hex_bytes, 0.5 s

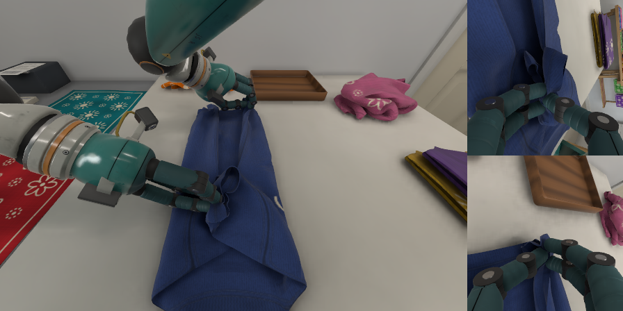R 32 208 399, 63 62 46, 75 -64 -17, 0, tips 0 -6 143, 12 7 145, -12 7 146. L -32 207 124, 80 60 2, 57 -76 -32, 0, tips 0 6 142, 12 -6 145, -12 -7 144. Base. Head 0 45. Camera 1046, 0 71 71, 100 0 0

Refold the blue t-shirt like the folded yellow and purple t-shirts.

7FB7F8805800800800FED8008008008008008008008008007F9812801800800800FFF800800800800800800800800800800800800800800
